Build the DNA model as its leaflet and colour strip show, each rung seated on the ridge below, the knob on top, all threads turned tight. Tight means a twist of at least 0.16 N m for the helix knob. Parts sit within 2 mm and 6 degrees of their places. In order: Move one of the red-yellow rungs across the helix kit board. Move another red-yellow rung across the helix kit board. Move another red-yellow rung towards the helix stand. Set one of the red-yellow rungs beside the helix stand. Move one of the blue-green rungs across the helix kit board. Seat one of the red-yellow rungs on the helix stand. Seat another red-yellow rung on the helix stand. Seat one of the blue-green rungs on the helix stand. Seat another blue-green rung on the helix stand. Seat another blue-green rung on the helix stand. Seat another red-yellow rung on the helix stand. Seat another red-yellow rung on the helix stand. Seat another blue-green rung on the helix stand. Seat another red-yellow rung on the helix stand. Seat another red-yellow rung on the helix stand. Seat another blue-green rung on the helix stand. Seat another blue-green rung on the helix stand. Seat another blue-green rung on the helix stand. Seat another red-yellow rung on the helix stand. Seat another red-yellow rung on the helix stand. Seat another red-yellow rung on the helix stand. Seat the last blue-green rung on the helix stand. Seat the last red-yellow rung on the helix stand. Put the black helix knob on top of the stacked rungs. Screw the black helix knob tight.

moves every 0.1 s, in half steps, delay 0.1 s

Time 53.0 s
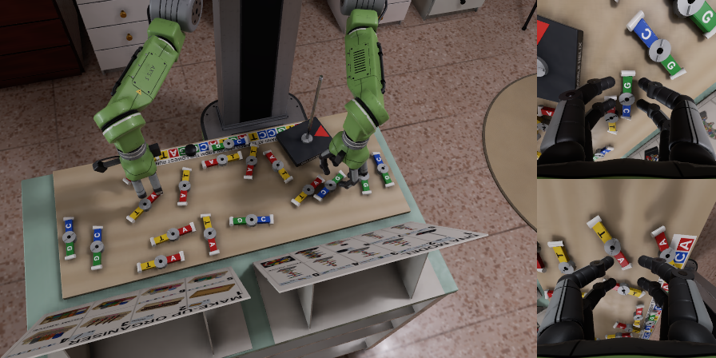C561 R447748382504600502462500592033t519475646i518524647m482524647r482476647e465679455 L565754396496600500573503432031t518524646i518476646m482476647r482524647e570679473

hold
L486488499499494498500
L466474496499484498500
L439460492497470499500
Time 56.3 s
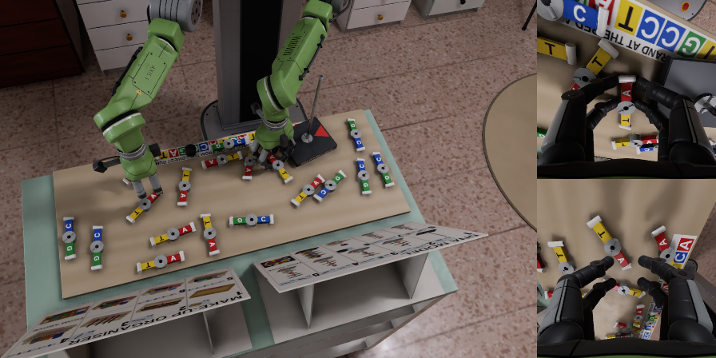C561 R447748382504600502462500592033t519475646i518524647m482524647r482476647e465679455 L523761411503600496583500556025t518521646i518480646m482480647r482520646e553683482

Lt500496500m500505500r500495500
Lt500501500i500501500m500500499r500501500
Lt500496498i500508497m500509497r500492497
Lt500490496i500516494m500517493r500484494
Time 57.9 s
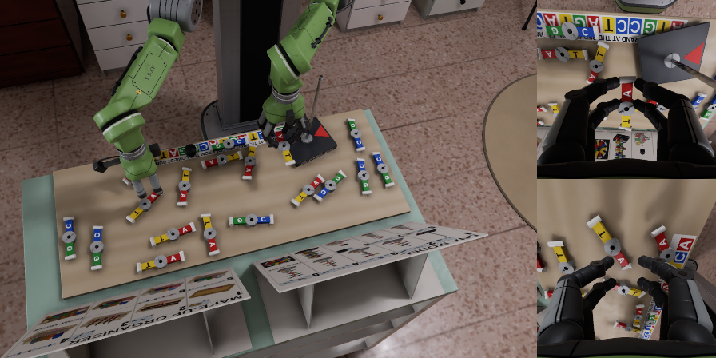C561 R447748382504600502462500592033t519475646i518524647m482524647r482476647e465679455 L527734411501600494597501525018t518518646i518484646m482484646r482518646e556683485

L522390499501552497500
L523390501502552499500
L527392504500550500500
L535394506500548500500
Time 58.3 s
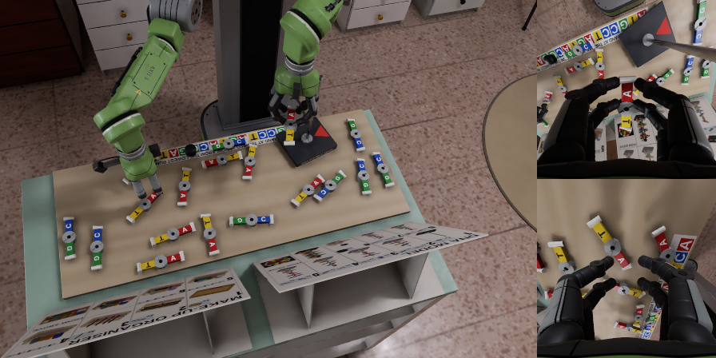C561 R447748382504600502462500592033t519475646i518524647m482524647r482476647e465678455 L531711410499600494599500488018t518518646i518484646m482484646r482518646e557678482

L542398511502542499500
L553404519502534499500
L570428533500516500500
Re499500498 L583454544498502501500e539444556
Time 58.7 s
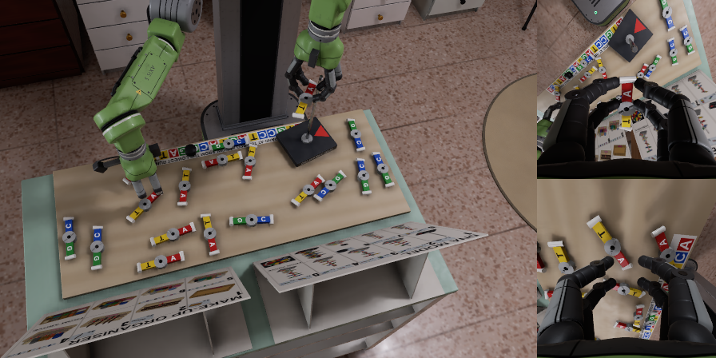C561 R447748382504600502462500592033t519475646i518524647m482524647r482476647e465678455 L541691413497600494592500461018t518518646i518484646m482484646r482518646e560663483

Re499502498 L577480554498514501500e537470564
Re499502498 L558496557498536501500e528490560
L529506550500556500500e516506542
L507506537500566500500e506506524
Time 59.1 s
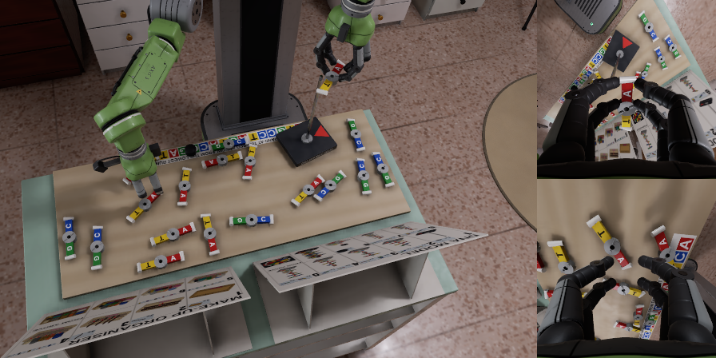C561 R447748382504600502462500592033t519475646i518524647m482524647r482476647e465679455 L554688424494600492585501447018t518518646i518484646m482484646r482518646e568657497

L492508527502564499500
L488512520502556499500
Re500494500 L492516514500536500500e500512504
L498518508500518500500e500522500
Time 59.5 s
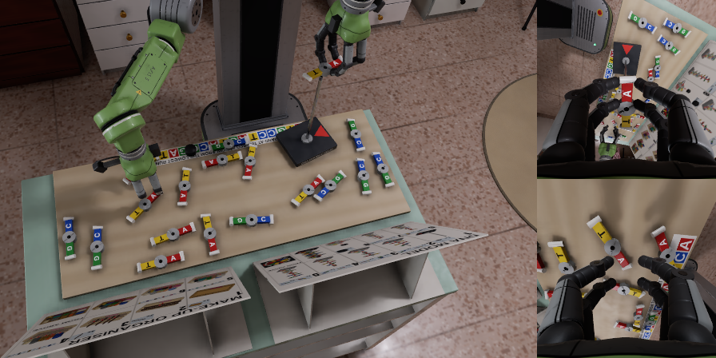C561 R447748382504600502462500592033t519475646i518524647m482524647r482476647e465679455 L552690428492600496554501416018t518518646i518484646m482484646r482518646e569658501

L501514506
L502508504
Lt501487495m499519492
hold
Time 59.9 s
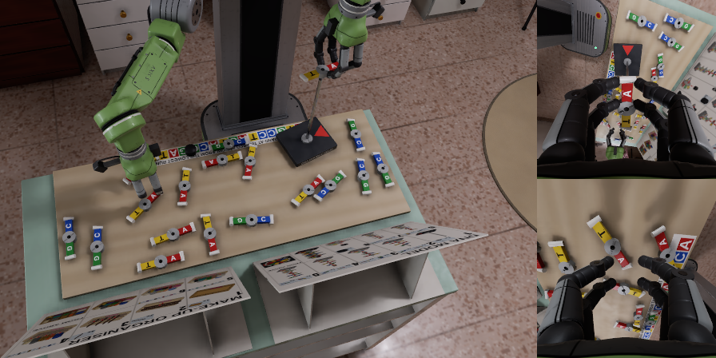C561 R447748382504600502462500592033t519475646i518524647m482524647r482476647e465679455 L552692429492600496551501414018t518518646i518484646m482484646r482518646e569661501

hold
L504502503499500498500
L504504503500500496500
L502508504500500496500
L501510502
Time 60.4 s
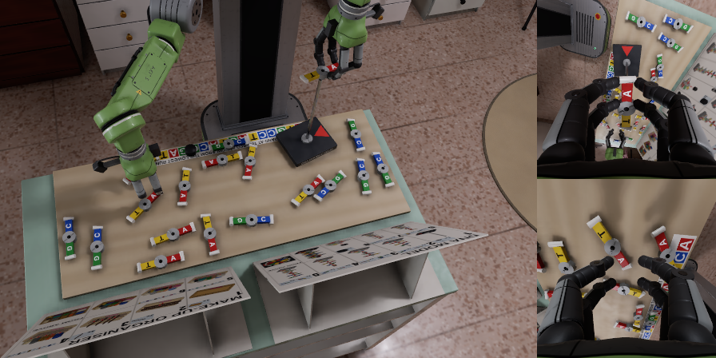C561 R447748382504600502462500592033t519475646i518524647m482524647r482476647e465679455 L552693429494600496551500414018t518518646i518484646m482483646r482518646e568661501

L502508504
hold
L502500504
hold
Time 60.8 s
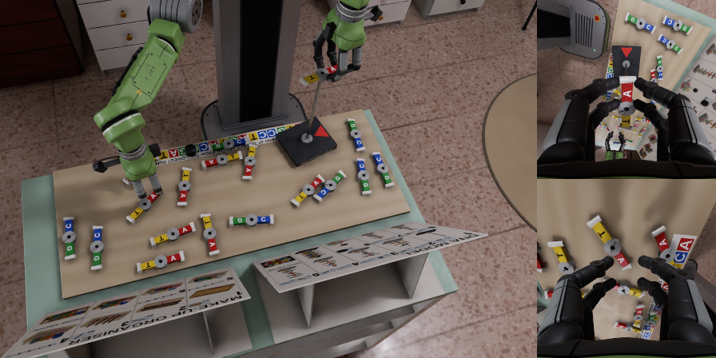C561 R447748382504600502462500592033t519475646i518524647m482524647r482476647e465679455 L552695429495600496551499414018t518518646i518484646m482483646r482518646e568662502

hold
L502504504
L504512503
L504522503
L504534503
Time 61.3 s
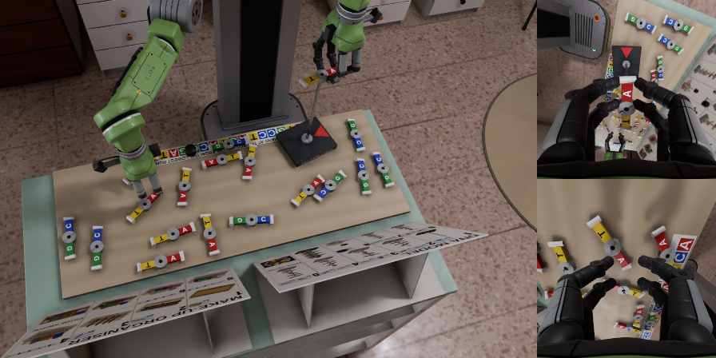C561 R447748382504600502462500592033t519475646i518524647m482524647r482476647e465679455 L552697429494600496551499414018t518518646i518484646m482483646r482518646e568663502

L502552504e502530508
Re499492498 L502568504e503540510
L502576504499500503500
L504578503497500504500
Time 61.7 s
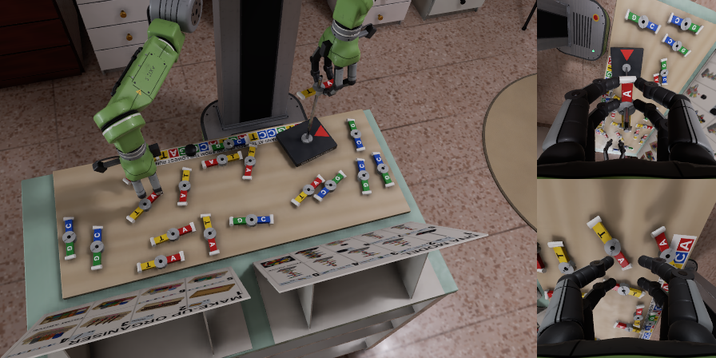C561 R447748382504600502462500592033t519475646i518524647m482524647r482476647e465679455 L552708429494600496551500414018t518518646i518484646m482483646r482518646e569670503

L504582503
L502580504
L502580504
L502580504
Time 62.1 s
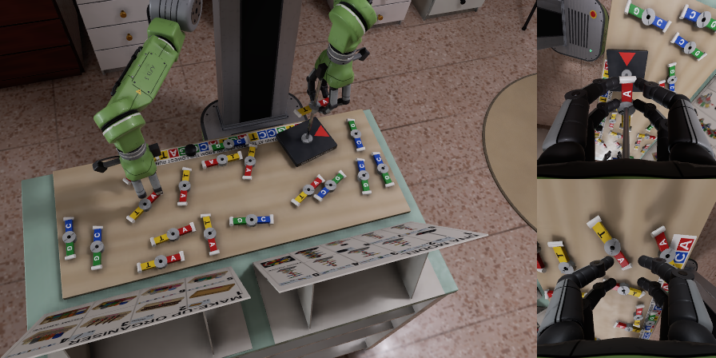C561 R447748382504600502462500592033t519475646i518524647m482524647r482476647e465678455 L552725429493600496551500414018t518518646i518484646m482483646r482518646e569679505

L504582503
L504580503
L502578504
L502574504
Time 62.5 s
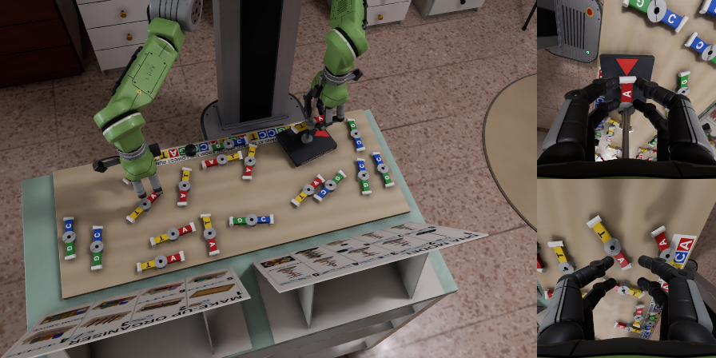C561 R447748382504600502462500592033t519475646i518524647m482524647r482476647e465678455 L552742429493600496551500414018t518518646i518484646m482483646r482517646e569685507

L502556504
L502534504t500490496i500515494m500515495r500484494
L502516504t500496499i500505499m500505499r500495499
Lt500501500i500499500m500499500r500501500
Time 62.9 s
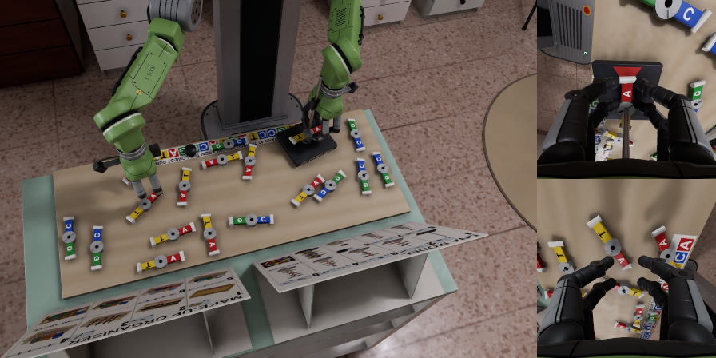C561 R447748382504600502462500592033t519475646i518524647m482524647r482476647e465678455 L552752429493600496551500414018t518518646i518483646m482483646r482517646e570688508

Li500499500r500501500
Lt500502500i500499500m500499500r500502500
L504500503498500501500t500502500i500498500m500498500r500502500
Lt500503500i500497500m500497500r500503500
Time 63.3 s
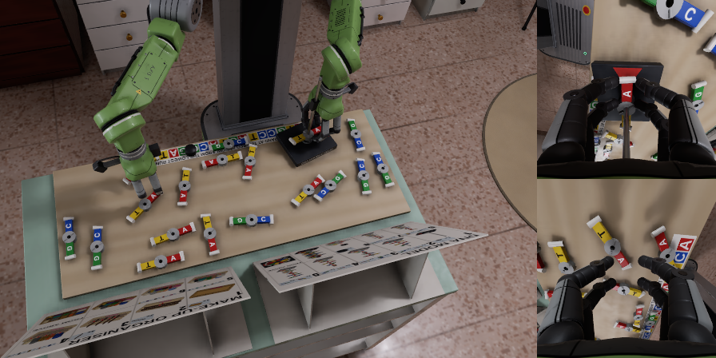C561 R447748382504600502462500592033t519475646i518524647m482524647r482476647e465678455 L552753429493600495551500414023t518520646i518481646m482481647r482520647e570688508

L501498502
Li500497500m500497500r500502500
Lt500501500i500497500m500497500r500502500
Lt500501500
hold
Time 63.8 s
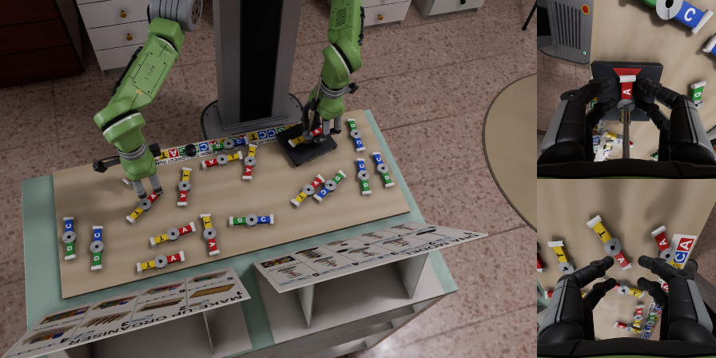C561 R447748382504600502462500592033t519475646i518524647m482524647r482476647e465678455 L553753429493600495551499414028t518523646i518478646m482478647r482523647e570688509

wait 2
L511484508
L524466514
L550450525501500497500
L573444533503500496500
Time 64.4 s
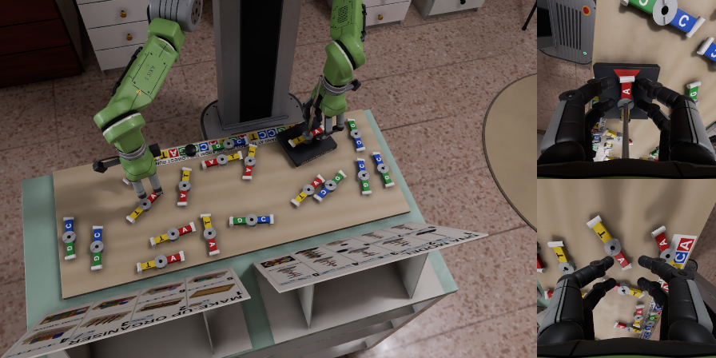C561 R447748382504600502462500592033t519475646i518524647m482524647r482476647e465678455 L555749430492600495551499414031t518523646i518476646m482476647r482524647e570687510

L584442537504500495500
L583446535504500495500
L563460527504500495500
L539476518
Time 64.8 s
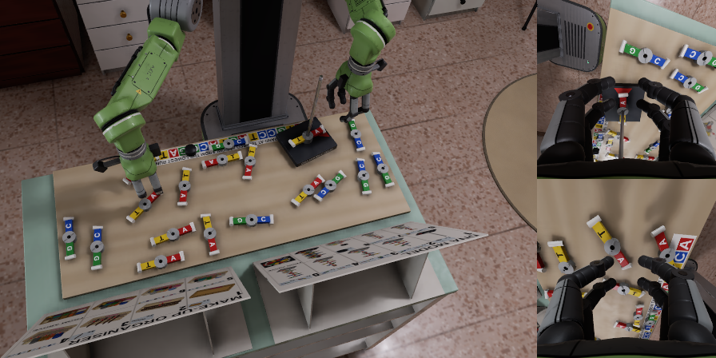C561 R447748382504600502462500592033t519475646i518524647m482524647r482476647e465678455 L570738437495600496551499414031t518523646i518476646m482476647r482524647e572685516

L521488509
hold
L504498503
hold
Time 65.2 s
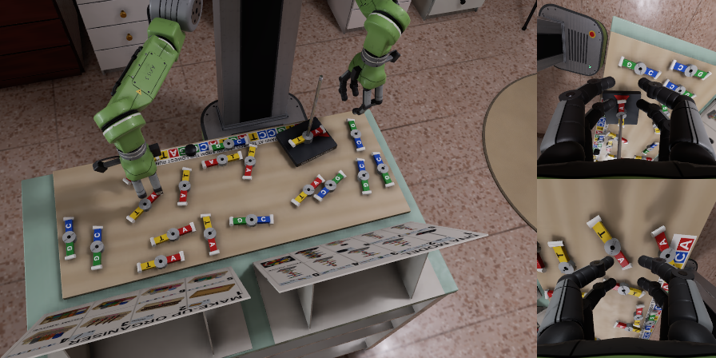C561 R447748382504600502462500592033t519475646i518524647m482524647r482476647e465678455 L576734439496600497551500414031t518523646i518476646m482476647r482524647e573683517

hold
hold
B499504495
B497515481
B494529462
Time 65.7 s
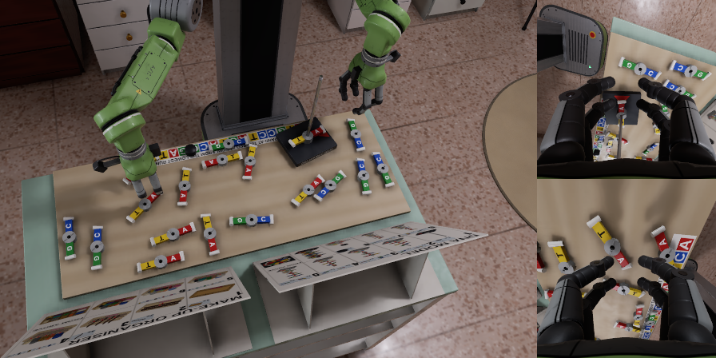C561 R447748382504600502462500593033t519475646i518524647m482524647r482476647e466678456 L576734439496600498550500414031t518523646i518476646m482476647r482524647e573683517

B492539448
B491543443
B492540449
B494529462
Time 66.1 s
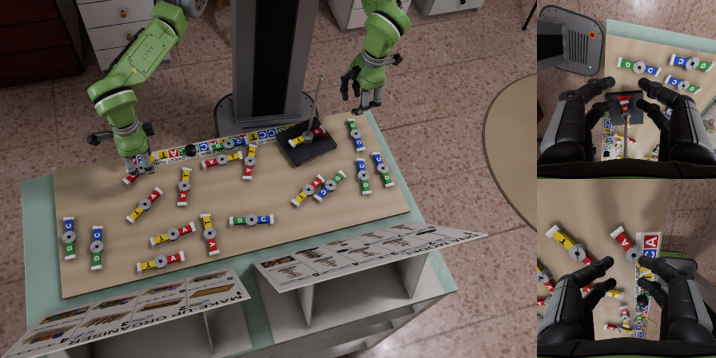C561 R441748400504600501475500597033t519475646i518524647m482524647r482476647e470679470 L577734439496600498539500408031t518523646i518476646m482476647r482524647e584683517

B497514481
hold
hold
hold
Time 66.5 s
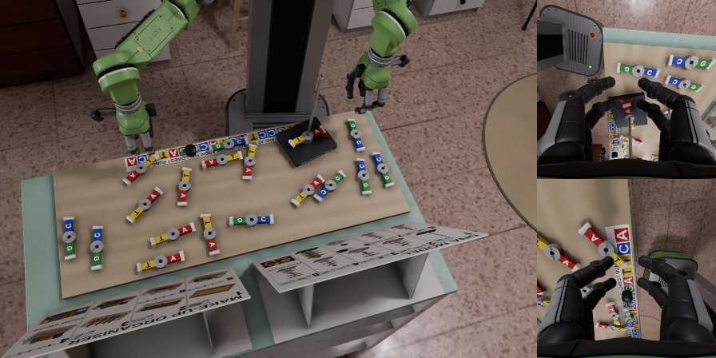C561 R441747410504600501482500598033t519475646i518524647m482524647r482476647e472678477 L578734439495600498532500405031t518523646i518476646m482476647r482524647e590683515

hold
hold
hold
hold
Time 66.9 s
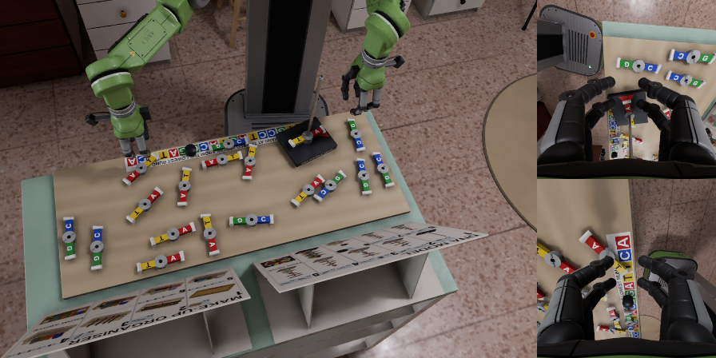C561 R439748409505600501482500598033t519475646i518524647m482524647r482476647e472678477 L576734439496600498532500405031t518523646i518476646m482476647r482524647e590683516

hold
hold
hold
R506500499500512500500 L505504493500512500500
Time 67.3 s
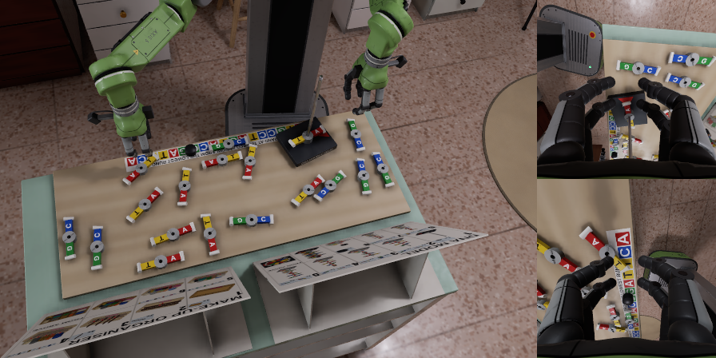C561 R440748409504600501482500598033t519475646i518524647m482524647r482476647e472678477 L577734439496600498532500405031t518523646i518476646m482476647r482524647e590683515

R518500495500528500500 L514508483500524500500
R530502488500548500500 L525516466500542500500
R539506484500562500500 L530524450498558501500
R541508480500572500500 L530528443498566501500
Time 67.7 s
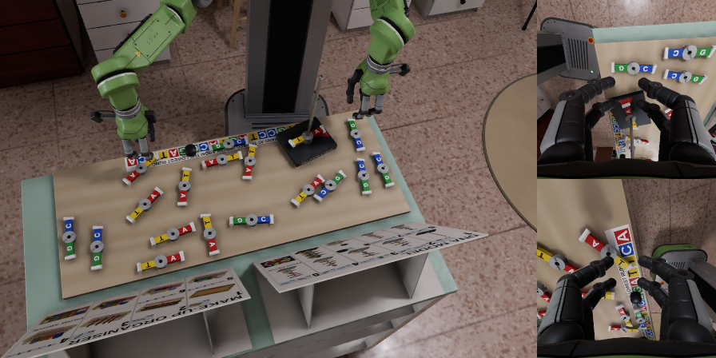C561 R442749408505600500501500600033t519475646i518524647m482524647r482476647e473679477 L579736435496600500515500401031t518523646i518476646m482476647r482524647e590683511

R540508478500574500500 L530528443500568500500
R540506478498574501500 L532528442499570498500
R541508480498574501500 L532528442497570499500
R542508482500576500500 L535526442498570501500
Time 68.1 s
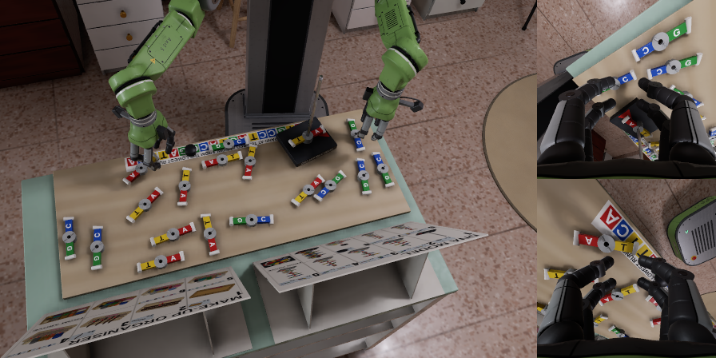C561 R451751403504600498551500586033t519475646i518524647m482524647r482476647e477681476 L586743422496600503467501406031t518523646i518476646m482476647r482524647e590681498

R540506481500576500500 L533526443498570501500
R542508482500576500500 L532528442498570501500
R541508480500574500500 L532528442497570499500
R540508481499570498500 L530524445496564500500
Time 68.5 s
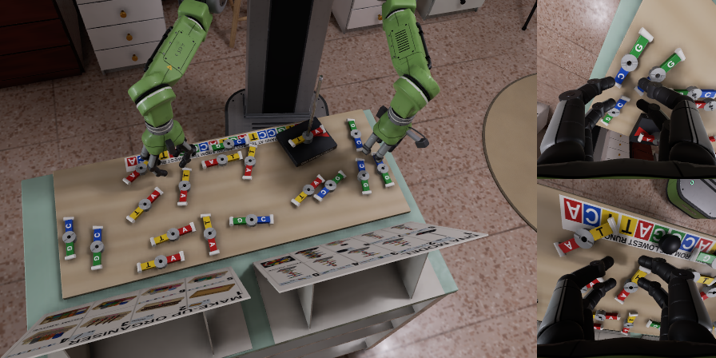C561 R459753399502600497588500547033t519475646i518524647m482524647r482476647e480682475 L593749410497600505425501434031t518523646i518476646m482476647r482524647e592677484

R534506484497564499500 L525522454496556500500
R526502488498548501500 L518514470497540499500
R516500496500530500500 L511506483497524499500
R508498498499514498500 L505502493498510501500
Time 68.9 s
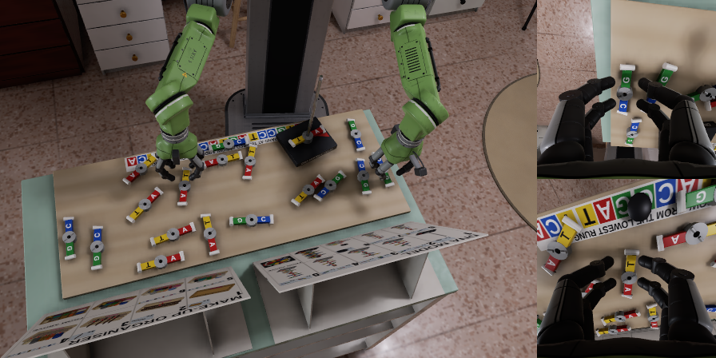C561 R466755395500600496600500504033t519475646i518524647m482524647r482476647e483682473 L598754400499600505405500468031t518523646i518476646m482476647r482524647e594672472

R503498501 L502500499498504501500
R501498502500502500500 L501498502
hold
hold
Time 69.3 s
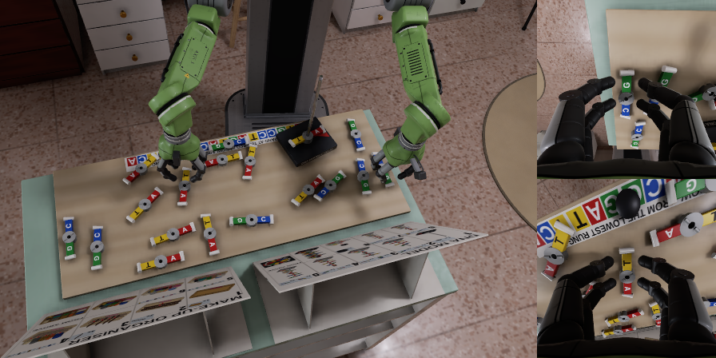C561 R467755394500600496600500497033t519475646i518524647m482524647r482476647e483682472 L599754399499600504404500474031t518523646i518476646m482476647r482524647e595672471

hold
R500506504
R500514504
R500522504
R500524504
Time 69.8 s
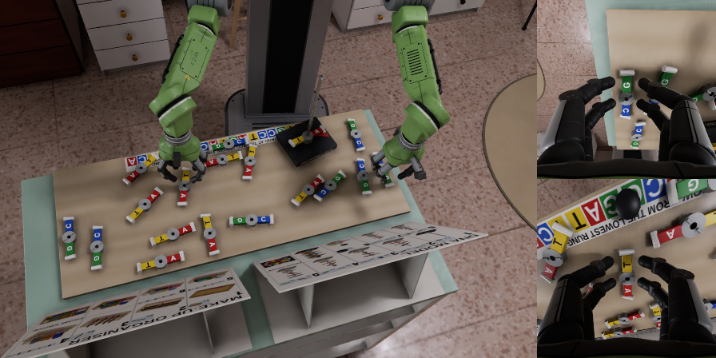C561 R467756394500600496600500497033t519475646i518524647m482524647r482476647e483682472 L599754399499600504404500473031t518523646i518476646m482476647r482524647e595672471

R500520504
R499514503
hold
hold
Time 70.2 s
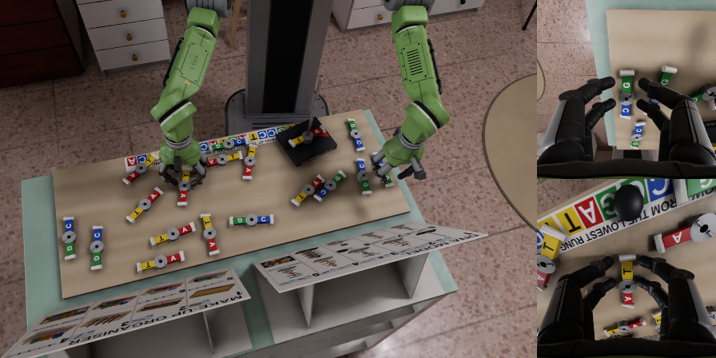C561 R467761395500600496600500497033t519475646i518524647m482524647r482476647e483682471 L599754399499600504404500473031t518523646i518476646m482476647r482524647e595672471

R502500504t500502500i500498500m500497500r500503500
Rt500504500i500496500m500494500r500505500
Rt500504500i500496500r500505500
Rt500504500i500496500m500494500r500505500
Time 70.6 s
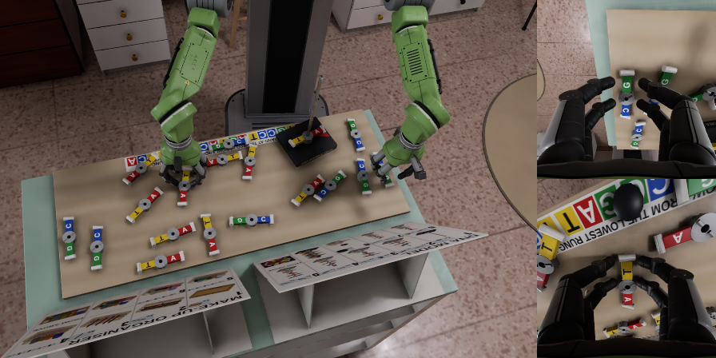C561 R467761395500600496600500497029t519478646i518522646m482521647r482479647e483682471 L599754399499600504404500473031t518523646i518476646m482476647r482524647e595672471

Rt500504500i500496500m500494500r500505500
Rt500504500i500496500m500499499r500501499
Rt500504500i500496500r500500499
Rt499500500i500499500m500496499r500503499
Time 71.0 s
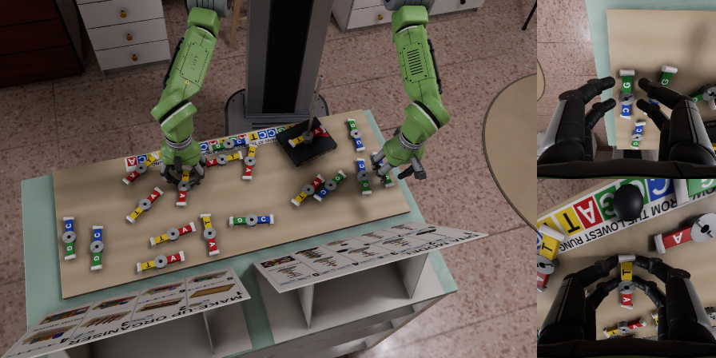C561 R467761395500600496600500497022t519482647i518519646m482519647r482481647e483682471 L599754399499600504404500473031t518523646i518476646m482476647r482524647e595672471

Rt500505498i500491497m500488496r500512497
Rt500511495i500483493m500480493r500520493
Rt500515494i500479491m500476490r500524490
hold
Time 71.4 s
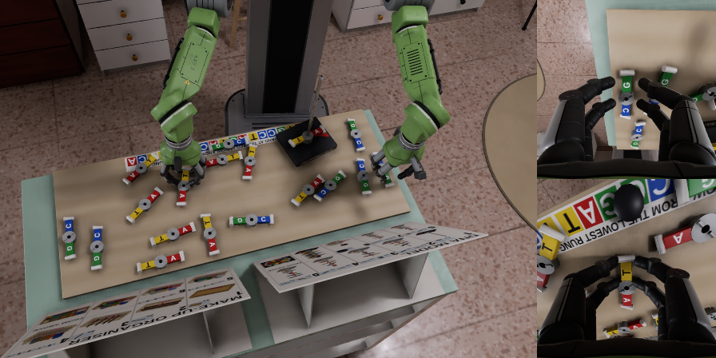C561 R467761395500600496600500497019t518483646i518518646m482517647r482482647e483682471 L599754399499600504404500473031t518523646i518476646m482476647r482524647e595672471

hold
R501480502
R502458504
R507428505498502501500
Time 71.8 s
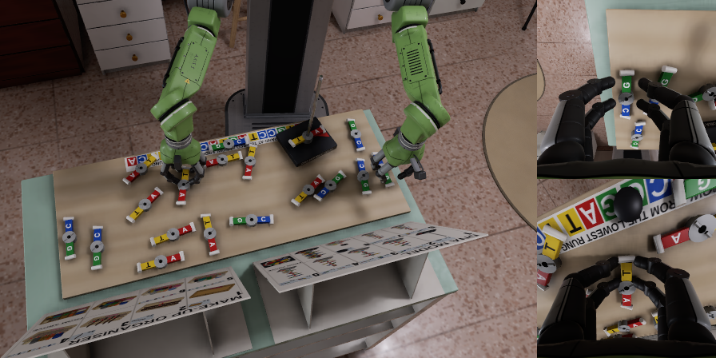C561 R467759395500600496600500497018t518483646i518517646m482517646r482483646e483682472 L599754399499600504404500473031t518523646i518476646m482476647r482524647e595672471

R516408512500504500500
R533398519500500500500
R550402525500494500500
R564412529500486500500
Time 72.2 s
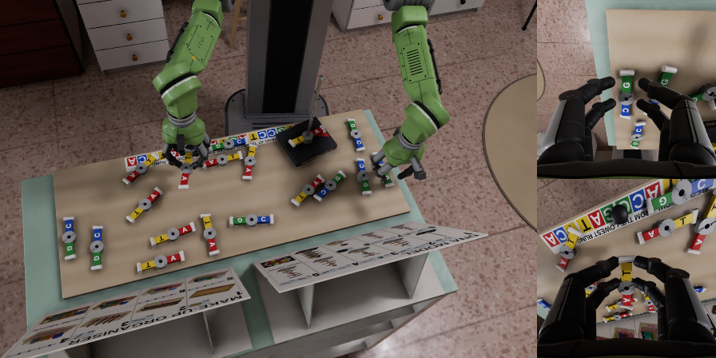C561 R472740397500600494600500496018t518483646i518517646m482517646r482483646e485682476 L599754399499600504404500473031t518523646i518476646m482476647r482524647e595672471

R570416533500482500500
R575422534501478502500
R578424535503476501500
R580426534502474499500
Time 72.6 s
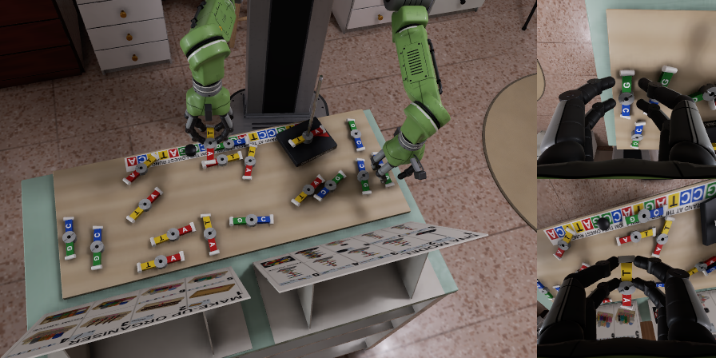C561 R486723404499600493600502510018t518483646i518517646m482517646r482483646e490682483 L599754399499600504404500473031t518523646i518476646m482476647r482524647e595672471

R583428535502474499500
R584430537502474499500
R584432537502476499500
R585432536500480500500
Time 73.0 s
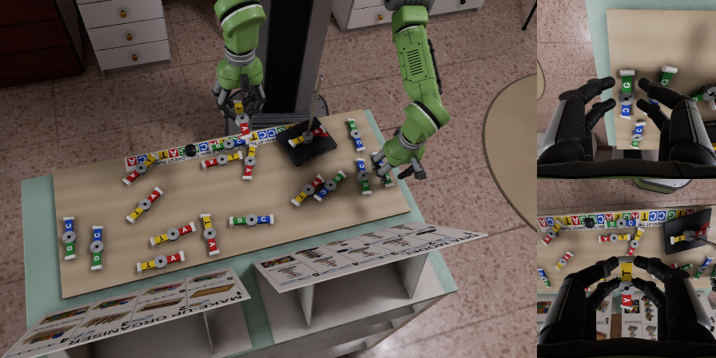C561 R503708411500600493596501528018t518483646i518517646m482517646r482483646e495676486 L599754399499600504404500473031t518523646i518476646m482476647r482524647e595672471

R586436537500488500500
R590440540502500499500
R591446542502512499500
R594454543500530500500e525442516 Le501500497
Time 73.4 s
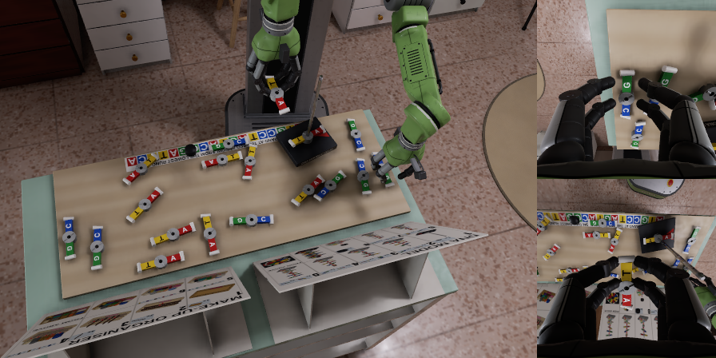C561 R522695419500600493595502532018t518483646i518517646m482517646r482483646e500667490 L599754399499600504404500473031t518523646i518476646m482476647r482524647e595672471

R595462544500546500500e527454513 Le501502497
R588474541499558498500
R576488536499566498500
R561498528500566500500
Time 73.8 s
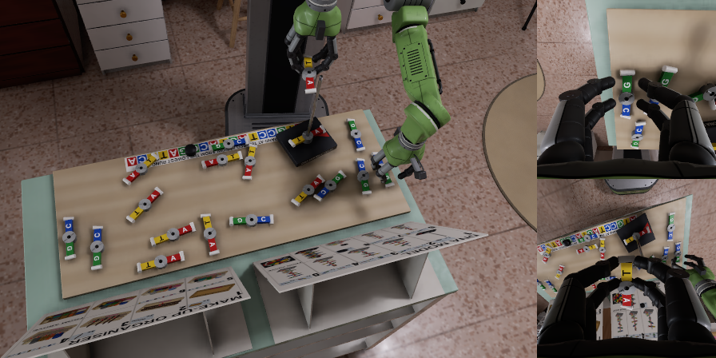C561 R540689428497600492600503497018t518483646i518517646m482517646r482483646e505658493 L599754399499600504404500473031t518523646i518476646m482476647r482524647e595672471

R546506523500560500500i499481492m499478491r499522490
R528514514499540498500
R512520509501518497500
R501514506
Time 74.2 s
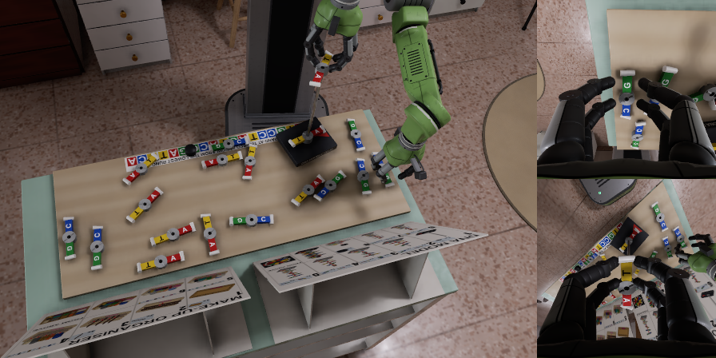C561 R549691432494600493593503462018t518483646i518517646m482517646r482483646e510657493 L599755399499600504404500473031t518523646i518476646m482476647r482524647e595672471

R497506504
R496502502499500498500
R498500501
hold
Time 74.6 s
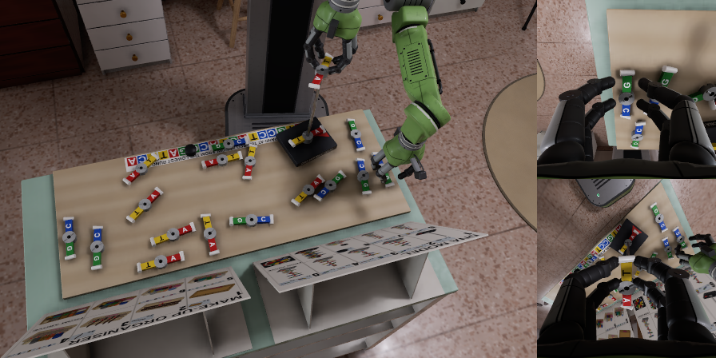C561 R549692432495600494592502461018t518483646i518517646m482517646r482483646e510660493 L599754399499600504404500473031t518523646i518476646m482476647r482524647e595672471

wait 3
R496500502
R495500503
hold
Rt501514494i499480492m499478491r499522490
